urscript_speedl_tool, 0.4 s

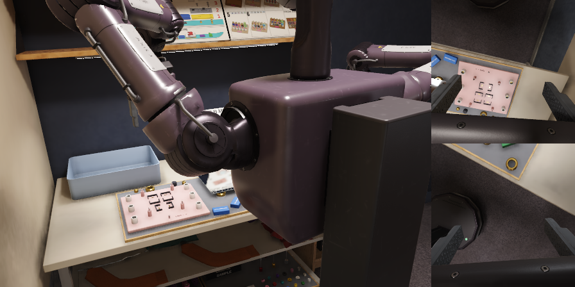R 407 387 1111, -22 97 7, 59 7 81, 110. L -171 239 887, 0 100 0, -87 0 -49, 110. Base. Camera 1459, -1 34 94, 100 4 0

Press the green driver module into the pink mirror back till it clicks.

speedl(in_tool([-0.013, -0.065, 0.144, 0.17, -0.02, -0.96]), a=5) # right
rq_move(0) # right
speedl(in_tool([0.000, 0.000, 0.000, 0.00, 0.00, 0.00]), a=5) # left
rq_move(0) # left
set_base([0.000, 0.000, 0.000])
